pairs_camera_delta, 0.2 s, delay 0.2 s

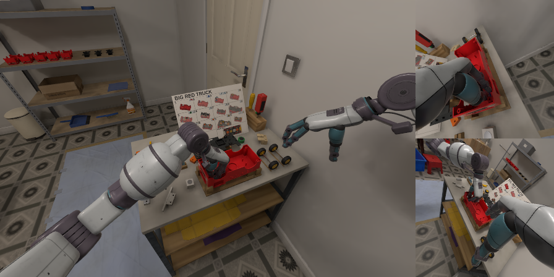R 338 36 557, 0 75 66, -87 -32 37, 119, tips 21 -14 152, 30 130 154, 6 130 154. L 28 160 728, -15 79 59, -85 20 -48, 0, tips 21 -48 153, 33 -62 154, 9 -62 154. Base. Camera 663, 0 -76 -65

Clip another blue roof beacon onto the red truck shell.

R: position x=+0 y=-1 z=+1 thumb thumb_x=+0 thumb_y=+0 thumb_z=+0 index index_x=+0 index_y=+0 index_z=+0 middle middle_x=+0 middle_y=+0 middle_z=+0 | L: position x=-1 y=-5 z=-4 rotation rx=-0.2 ry=-0.1 rz=+0.1 thumb thumb_x=+1 thumb_y=-6 thumb_z=-2 index index_x=+0 index_y=+2 index_z=+0 middle middle_x=+0 middle_y=+2 middle_z=+0 | base forward=+0 left=+0 turn_left=+0.0
